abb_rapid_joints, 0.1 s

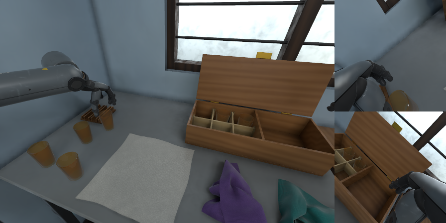R joints 73 103 -51 99 -75 72 -171, 529 -320 227, -1 0 -100, 99 17 -1, 96, tips 17 -13 122, 29 106 123, 6 107 125, -18 107 121. L joints 85 112 -84 118 91 -51 27, 548 424 111, -1 0 -100, -100 3 1, 78, tips 17 1 124, 28 -93 125, 6 -94 125, -13 -40 67. Torso joints 447. Base. Head 17 34. Camera 134 26 440, 79 24 -56, 30 -96 0
T_ROB_R: MoveAbsJ [73.5,103.4,-51.0,98.9,-75.3,71.6,-170.8], vmax, fine, tool0;
T_ROB_R: g_MoveTo 96.0;
T_ROB_R: Set_thumb [16.8,-12.7,121.9];
T_ROB_R: Set_index [29.1,106.0,123.5];
T_ROB_R: Set_middle [5.6,107.0,124.6];
T_ROB_R: Set_ring [-18.0,106.8,121.1];
T_ROB_L: MoveAbsJ [85.0,111.8,-83.9,117.9,90.9,-50.7,27.2], vmax, fine, tool0;
T_ROB_L: g_MoveTo 77.8;
T_ROB_L: Set_thumb [16.8,0.7,123.7];
T_ROB_L: Set_index [27.8,-93.2,125.1];
T_ROB_L: Set_middle [5.6,-94.1,124.8];
T_ROB_L: Set_ring [-13.1,-40.2,66.7];
Set_torso [446.6];
Set_base [0.0,0.0,0.0];
Set_head [17.2,34.4];

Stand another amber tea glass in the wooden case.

T_ROB_L: MoveAbsJ [83.0,111.9,-85.0,118.5,89.0,-47.8,28.0], vmax, fine, tool0;
T_ROB_L: g_MoveTo 77.9;
T_ROB_L: Set_thumb [16.4,1.0,123.7];
T_ROB_L: Set_index [27.6,-93.4,125.0];
T_ROB_L: Set_middle [5.6,-94.3,124.8];
T_ROB_L: Set_ring [-13.1,-40.2,66.8];
